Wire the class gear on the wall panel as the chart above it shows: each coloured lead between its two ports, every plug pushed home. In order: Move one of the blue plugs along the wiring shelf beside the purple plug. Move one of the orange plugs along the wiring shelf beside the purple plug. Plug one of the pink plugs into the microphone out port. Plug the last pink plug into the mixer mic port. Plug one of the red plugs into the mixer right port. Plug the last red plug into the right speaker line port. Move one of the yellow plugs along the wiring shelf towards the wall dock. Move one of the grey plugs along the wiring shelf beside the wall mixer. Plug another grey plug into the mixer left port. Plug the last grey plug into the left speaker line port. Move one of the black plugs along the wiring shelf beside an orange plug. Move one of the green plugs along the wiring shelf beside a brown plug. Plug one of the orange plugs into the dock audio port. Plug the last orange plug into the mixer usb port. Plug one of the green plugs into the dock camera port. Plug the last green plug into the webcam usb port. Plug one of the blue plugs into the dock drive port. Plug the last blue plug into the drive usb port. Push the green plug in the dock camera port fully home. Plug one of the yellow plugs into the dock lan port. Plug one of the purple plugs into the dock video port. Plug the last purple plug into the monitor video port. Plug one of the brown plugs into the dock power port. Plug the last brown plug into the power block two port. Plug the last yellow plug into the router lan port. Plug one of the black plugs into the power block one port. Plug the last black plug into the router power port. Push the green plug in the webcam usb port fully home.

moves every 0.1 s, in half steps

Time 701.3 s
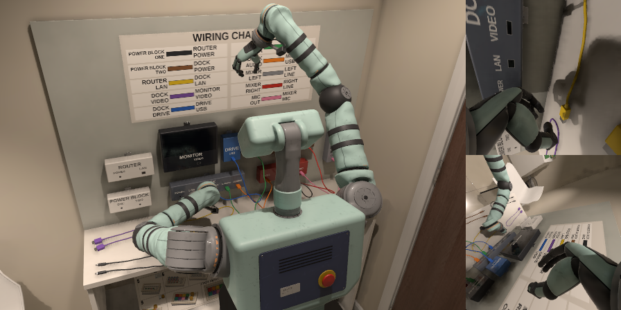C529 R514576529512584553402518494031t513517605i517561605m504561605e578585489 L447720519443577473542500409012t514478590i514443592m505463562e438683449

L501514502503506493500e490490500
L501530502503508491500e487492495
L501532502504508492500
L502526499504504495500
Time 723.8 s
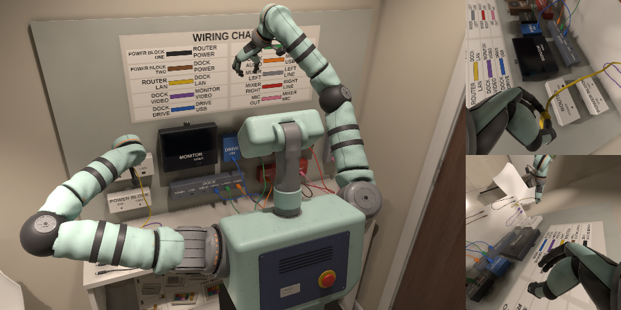C529 R514576529512584553402519494031t513517605i517561605m504561605e578585489 L417640485431564535454499411004t516473591i515450593m506462553e407622384

L570544527496528491500e483540546
L571544526494526492500e482546551
L571544526493526490500
L568546528494526492500
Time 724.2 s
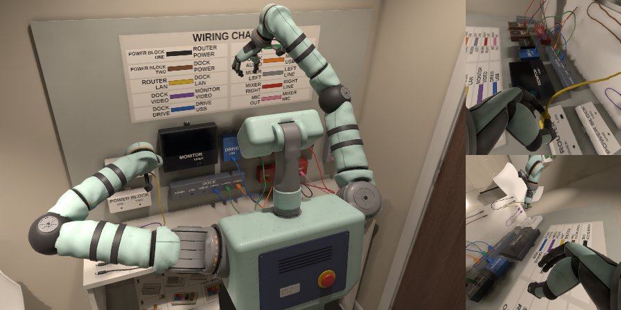C529 R514576529512584553402519494031t513517605i517561605m504561605e577585489 L431649491442569544439499421004t516473591i515450593m506462553e403632395

L566548530495526493500
L564550533495524493500
L561550536495524493500
L559552537495522496500
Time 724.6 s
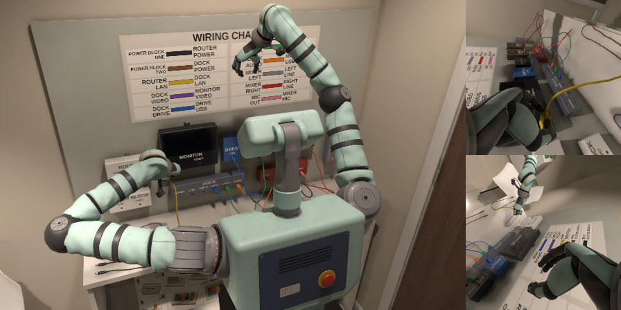C529 R514576529512584553402519494031t513517605i517561605m504561605e577585489 L447662500457574551423500436004t516473591i515450593m506462553e403644408

L558554538496522498500
L555554537498522497500
L553556539497522495500
L544558543495520496500
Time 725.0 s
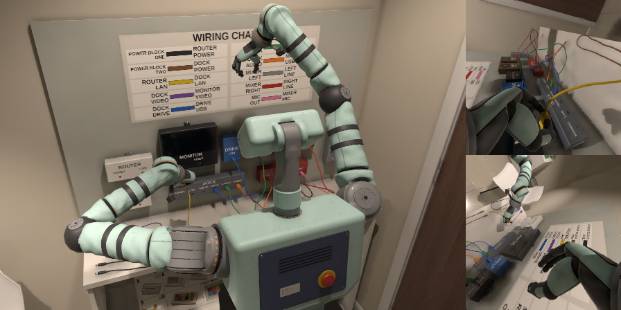C529 R514576529512584553402519494031t513517605i517561605m504561605e577585489 L459676509468577555414500449004t516473591i515450593m506462553e406656421

L535560547496520498500
L522560550496520498500
L512558550496516498500
L508550543497512499500
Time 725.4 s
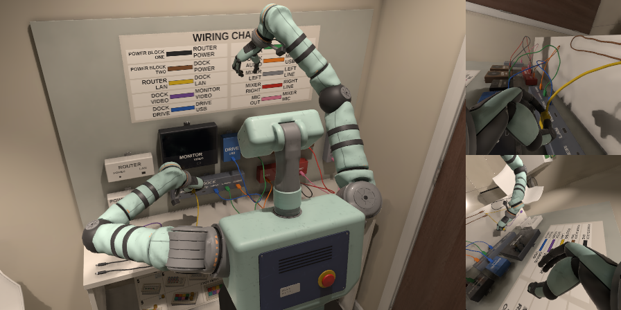C529 R514576529512584553402519494031t513517605i517561605m504561605e577585489 L465690520477580556407500462004t516473591i515450593m506462553e412665430

L504538534499510498500
L503526525499508498500
L502520518499506498500
L503510508500504500500
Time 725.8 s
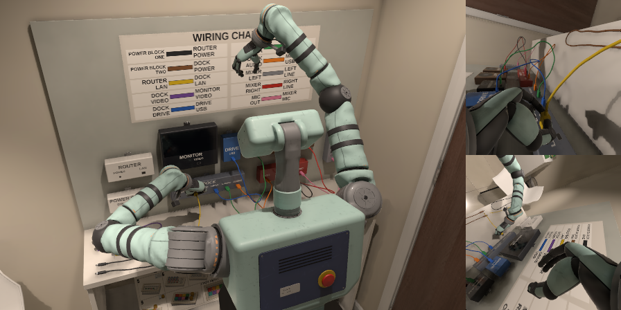C529 R514576529512584553402518494031t513517605i517561605m504561605e578585489 L466697527482581556405500469004t516473591i515450593m506462553e416669434

hold
hold
hold
hold
L497516507499500503500
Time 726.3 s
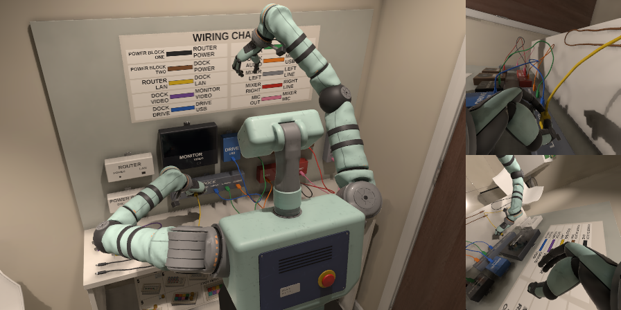C529 R514576529512584553402518494031t513517605i517561605m504561605e578585489 L466698527482581556405500469004t516473591i515450593m506462553e416670434

L493534515499500506500
L493534515501502504500
L496526512501502504500
L495516511499502506500
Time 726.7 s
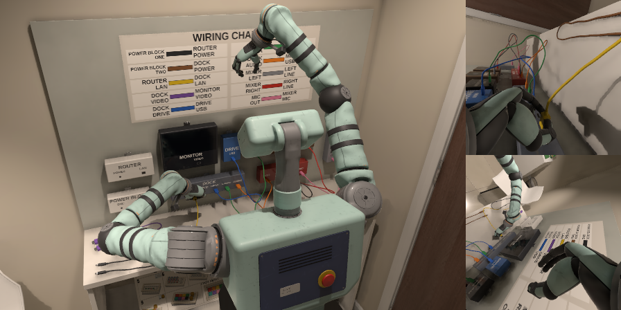C529 R514576529512584553402519494031t513517605i517561605m504561605e577585489 L464705530480580556405497470004t516473591i515450593m506462553e418673436

L495508511498504504500
L498502508
L499498506499502503500
L499498503499502503500
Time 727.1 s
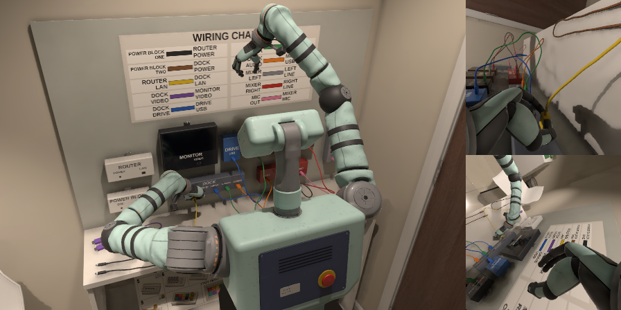C529 R514576529512584553402518494031t513517605i517561605m504561605e578585489 L463707533479581556404494473004t516473591i515450593m506462553e420673438

hold
hold
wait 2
L500496500
L501496502
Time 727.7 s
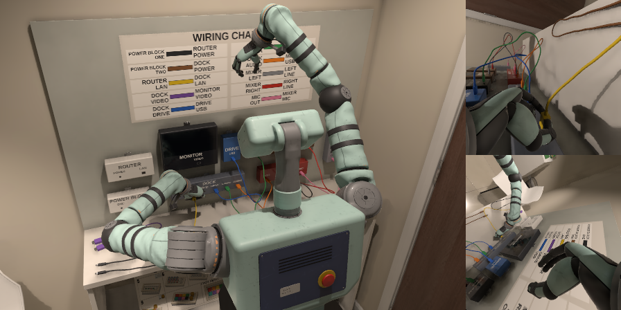C529 R514576529512584553402518494031t513517605i517561605m504561605e578585489 L463707533479581556404494473004t516473591i515450593m506462553e420673438

L502496503
L501498504499500498500
L499498503
L499496503
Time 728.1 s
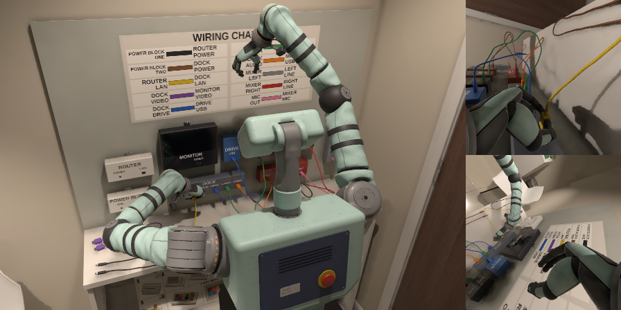C529 R514576529512584553402518494031t513517605i517561605m504561605e578585489 L463707534480581555404495473004t516473591i515450593m506462553e420672439

L499496503501502502500
L499496503
hold
L499498503
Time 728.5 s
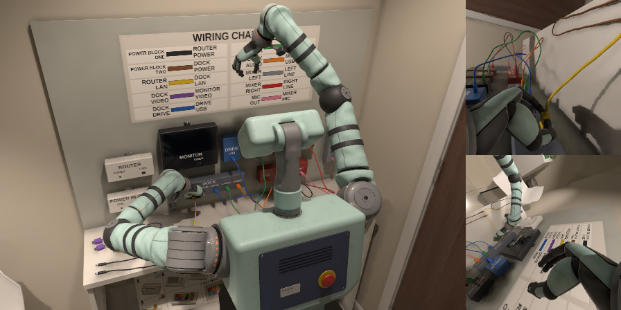C529 R514576529512584553402518494031t513517605i517561605m504561605e577585489 L463707534480581556404494474004t516473591i515451592m506462553e421672439

hold
hold
hold
L499498506
L497498509
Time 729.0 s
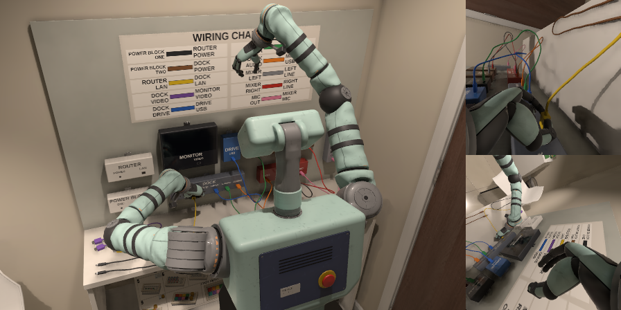C529 R514576529512584553402518494031t513517605i517561605m504561605e577585489 L463707535480581556404494474004t516473591i515451592m506462553e421672440

L497498509
L496496508498500501500
L495498511
L495500513
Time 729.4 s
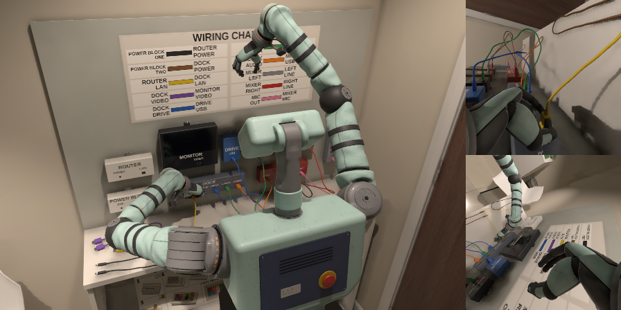C529 R514576528512584553402518494031t513517605i517561605m504561605e577585489 L462707536480581555404494474005t517473591i516451592m506462553e422672441

L495500513
L494498512
hold
L496498505501500502500t498479487
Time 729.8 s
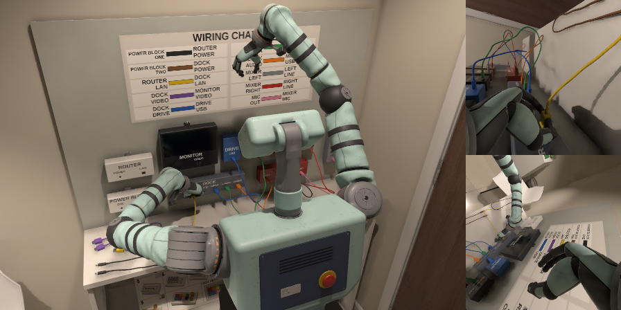C529 R514576529512584553402518494031t513517605i517561605m504561605e577585489 L462707537480581555404494474004t518473591i515451592m506462553e422672442

hold
hold
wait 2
L496500508
L494500509
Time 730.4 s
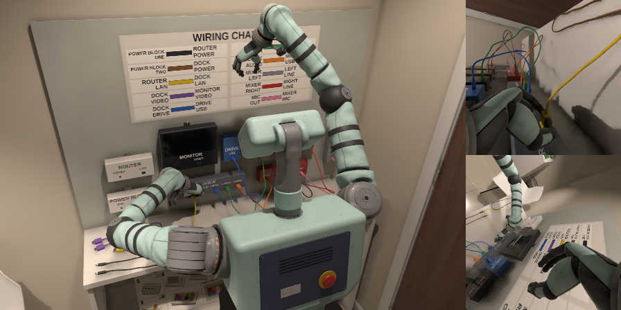C529 R514576529512584553402518494031t513517605i517561605m504561605e577585489 L462707537480581555404493475004t518473591i515451592m506462553e422672442

hold
hold
L496498508t499480488i504520485
L498498501t498490495i502511494
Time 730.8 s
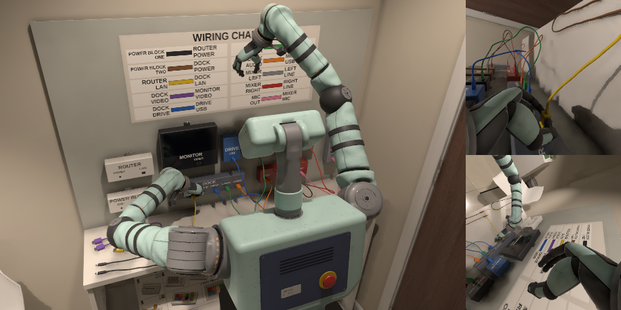C529 R515576529512584553402518494031t513517605i517561605m504561605e577585489 L462707537480581555404493475004t518473591i515450592m506462553e422672442

L503496493t500501500i500501500
Li500499500
L503494493t500502500i499498500
L505484487t500502500i499497500
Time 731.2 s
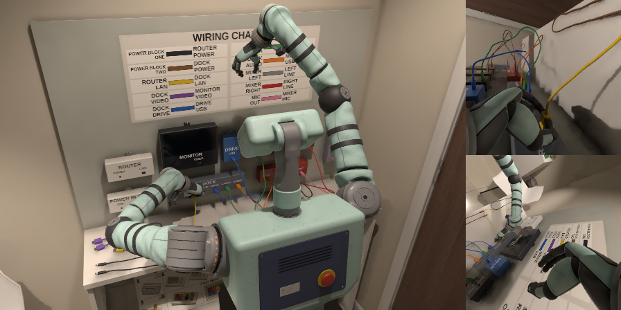C529 R514576530512584552402518494031t513517605i517561605m504561605e577585489 L462707537480581555404493474007t517475591i515449593m506462553e421672441

L508472480t500504500i499497499
L508458473500496500500t499503500i500495499m500501504
L509448464501488497500t498501500m500501506
L507436454500478493500i500498500m500502506
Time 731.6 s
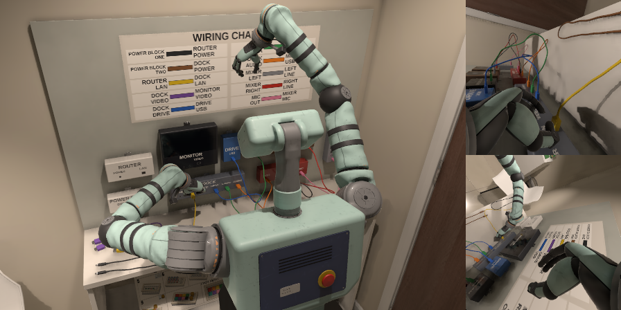C529 R514576529512584553402518494031t513517605i517561605m504561605e578585489 L463699531478581555405494470012t517478591i515444592m506463556e418668438

L504426446502470492500t498499500m500500505
L494432446503464493500m500500504
L480442450501462494500
L462458458501464497500
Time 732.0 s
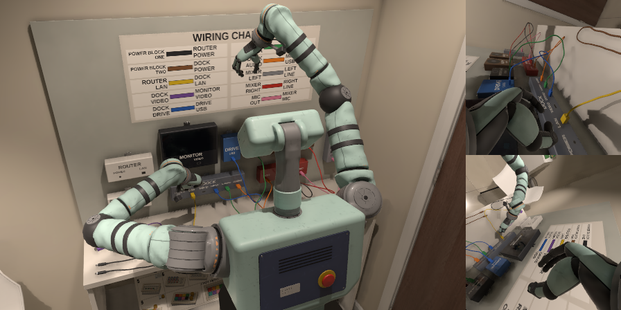C529 R514576529512584553402518494031t513517605i517561605m504561605e578585489 L462687521470581550414499449011t515477591i515444592m506464561e411660430

L446472464501464502500
L438478467501464502500e483488461
L434480468501462502500e484486463
L434482468502462503500
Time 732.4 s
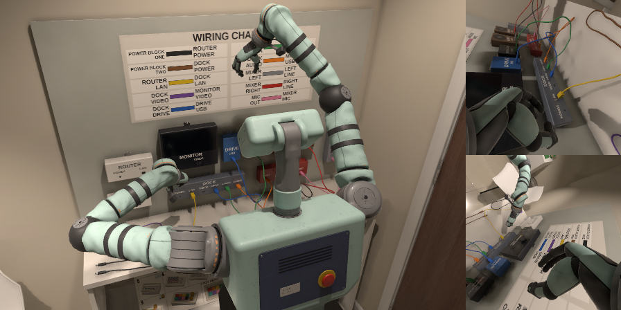C529 R514576529512584553402518494031t513517605i517561605m504561605e578585489 L447680512456581539434500425011t515477591i515444592m506463562e406656421

L437482468502464503500
L438480470502464503500
L445484473501468504500
L467490484499480503500
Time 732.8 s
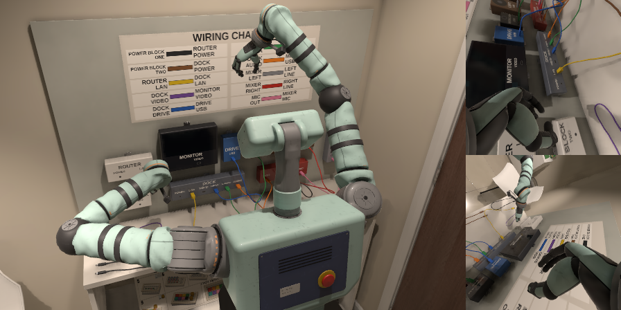C529 R514576529512584553402518494031t513517605i517561605m504561605e577585489 L433677505445579527456500410011t515477591i515444592m506463562e404651413

L491494494
hold
hold
hold
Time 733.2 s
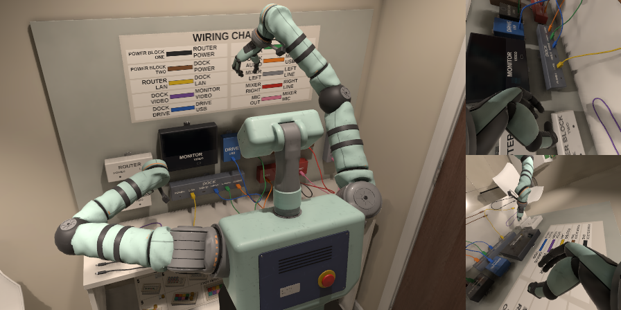C529 R514576529512584553402519494031t513517605i517561605m504561605e577585489 L431677504444579525459500409011t515477591i515444592m506463562e404650413

hold
Lt500500501i500499502
Lt500506507i498492509
Lt500517513i498480513
Lt499527512i498473510
Lt499526507i500478504
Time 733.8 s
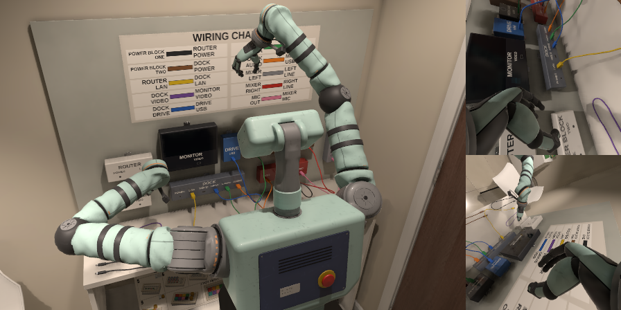C529 R514576529512584553402519494031t513517605i517561605m504561605e577585489 L431677504444579525458500409035t515492603i512425605m506463562e404650413

Lt498518501i500487500
Lt499509499i501494499
Lt499504499
hold
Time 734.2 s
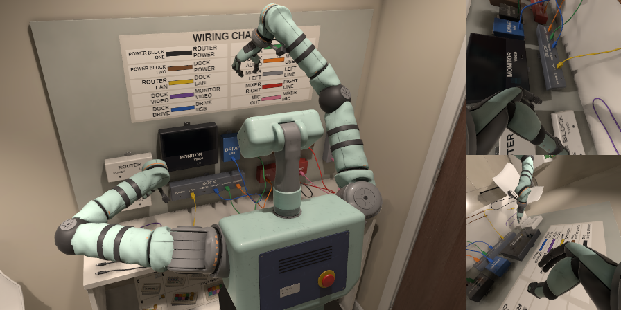C529 R514576529512584553402519494031t513517605i517561605m504561605e577585489 L431677504444579525458500409060t513510603i513411604m506463562e404650413

L489502495500492500500t500493501i500506501
L466514489501480502500t500489501i500512501
L451522485501470502500t500488501i500516501
L445522484501466502500t500488500i500513500
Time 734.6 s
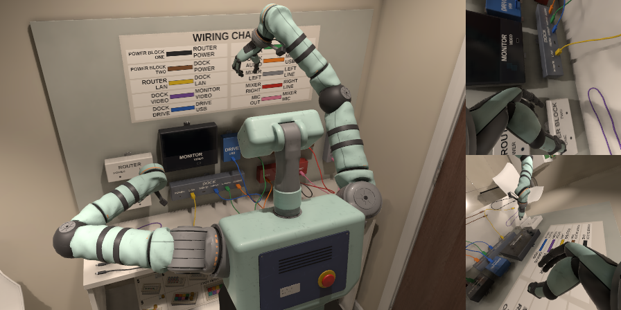C529 R514576529512584553402518494031t513517605i517561605m504561605e577585489 L424680502441579518471500404045t513501605i513423605m506463562e403651411

L444524485500466500500t500489500i500513500
L445524484500466500500t500488500i500513500
L445524484499466503500t500488500
L447522486499466503500t500490500i500505500
